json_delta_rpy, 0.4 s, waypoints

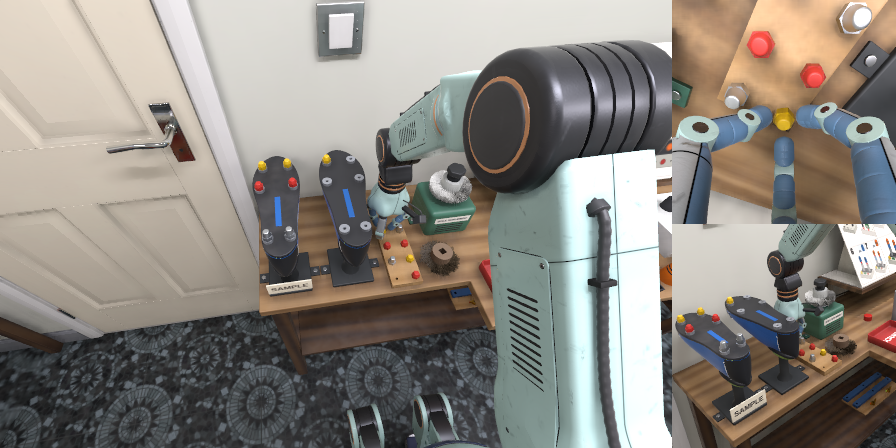R 493 5 41, 0 -1 -100, -1 100 -1, 24, tips 0 -20 146, 17 10 147, -17 10 146. Base. Head -9 52. Camera 55 198 647, 61 -10 -79, -16 -99 0

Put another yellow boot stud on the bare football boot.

{"arm": {"position": {"x": -0.3, "y": 0.0, "z": -10.9}, "rotation": {"roll": 0.0, "pitch": -0.1, "yaw": 0.0}, "thumb": {"thumb_x": 0.0, "thumb_y": -0.5, "thumb_z": -0.1}, "index": {"index_x": 0.1, "index_y": 0.1, "index_z": 0.0}, "middle": {"middle_x": -0.1, "middle_y": 0.1, "middle_z": 0.0}}, "base": {"forward": -0.1, "left": 0.2, "turn_left": 0.0}}
